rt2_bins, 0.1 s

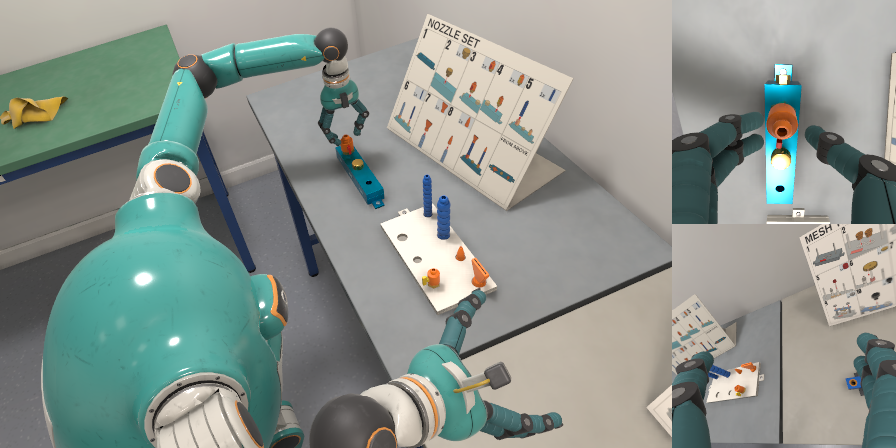R 387 -319 329, 83 25 -50, 2 -91 -42, 126, tips 0 -75 146, 12 74 147, -12 74 147. L 472 461 91, 1 0 -100, 100 -2 1, 37, tips 0 28 146, 12 -26 146, -12 -26 147. Base. Camera 175 -558 885, 15 68 -72, 92 -36 -14

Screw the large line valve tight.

0 128 128 128 128 128 128 0 128 128 128 128 128 128 128 128 128 128 128 121 128 128 130 180 128 128 128 128 128 128 128 128 128 128 128 128
